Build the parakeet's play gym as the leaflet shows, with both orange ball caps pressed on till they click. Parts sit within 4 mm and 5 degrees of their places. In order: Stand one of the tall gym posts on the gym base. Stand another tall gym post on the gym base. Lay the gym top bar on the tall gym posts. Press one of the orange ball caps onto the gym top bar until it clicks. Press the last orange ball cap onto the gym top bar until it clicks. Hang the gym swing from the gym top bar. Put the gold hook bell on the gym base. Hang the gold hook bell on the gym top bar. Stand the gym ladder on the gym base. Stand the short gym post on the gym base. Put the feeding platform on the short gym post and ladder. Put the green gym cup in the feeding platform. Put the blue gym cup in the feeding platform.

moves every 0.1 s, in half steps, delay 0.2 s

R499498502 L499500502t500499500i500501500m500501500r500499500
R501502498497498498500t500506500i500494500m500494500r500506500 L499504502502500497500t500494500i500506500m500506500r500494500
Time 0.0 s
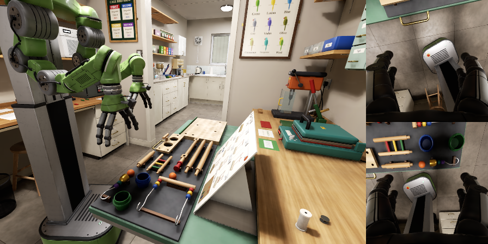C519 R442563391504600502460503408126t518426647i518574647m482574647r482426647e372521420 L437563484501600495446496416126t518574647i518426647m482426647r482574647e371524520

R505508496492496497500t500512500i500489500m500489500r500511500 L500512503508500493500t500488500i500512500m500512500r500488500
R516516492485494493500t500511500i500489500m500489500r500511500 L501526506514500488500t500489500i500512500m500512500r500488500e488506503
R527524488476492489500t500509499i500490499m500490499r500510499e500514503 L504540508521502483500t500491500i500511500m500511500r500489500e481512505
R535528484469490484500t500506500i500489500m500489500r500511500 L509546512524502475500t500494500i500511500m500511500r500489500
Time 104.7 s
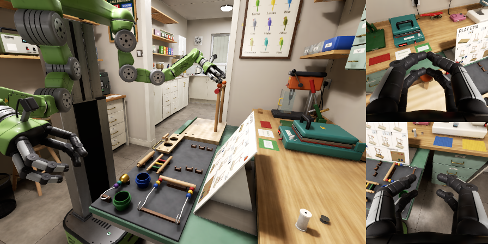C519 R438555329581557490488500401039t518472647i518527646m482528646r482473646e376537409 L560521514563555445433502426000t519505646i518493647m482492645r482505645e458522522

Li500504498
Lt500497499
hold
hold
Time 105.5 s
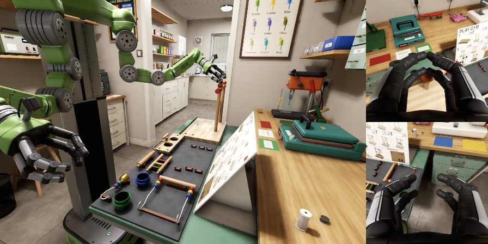C519 R439555329581558490488500401039t518472647i518527646m482528646r482473646e376537409 L561521514563555445433502426000t519505646i518493646m482493646r482506645e458521522

R510506503502500504500t500504500i500497500m500497500r500503500 L492498504499500504500i500503499m500503499r500498500
R526512505505502509500t500505500i500496500m500496500r500504500 L485488506t500505501i500496500m500497500r500504501
R547522508511502519500t500505500i500496500m500496500r500504500 L472478501498506506500t500514501i500487501m500488501r500513501
R562532515515504524500t500501500i500499500m500499500r500501500 L454474487496512505500t500518501i500482501m500483501r500518501
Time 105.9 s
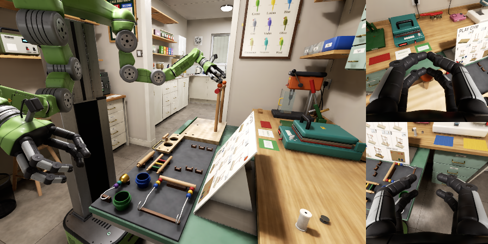C519 R441556329579560491488501401034t518476647i518526646m482526646r482474646e376537408 L559520515562556445433501426000t519507646i518493646m482492646r482507646e458521523

R566540526515506529500t500508498i500489497m500489497r500511497 L438486463492522504500
R565546537516508532500t500501500i500499500m500499500r500501500 L429504438489530501500i500492500m500492500r500508500
R561546549514508534500t500505499i500493499m500493499r500507499 L426520423486534499500i500498500
R552546560512508534500t500497501i500503502m500503502r500497502 L429530415484538498500t500499500
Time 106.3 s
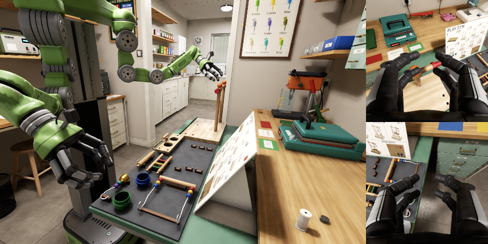C519 R456566336563578497482510402023t518481646i518519645m482519645r482481645e381535404 L546519506551554433422495437033t519525647i518476647m482476647r482523647e453520521

R542546573509510535500i500502501m500502501r500498501 L433538413481540498500t500499500m500501500
R535546582508512536500 L436542413481538498500m500501500
R529546590506512538500 L439546413481538495500i500501500
R524544594505512536500 L440550411479538494500t500499500r500499500
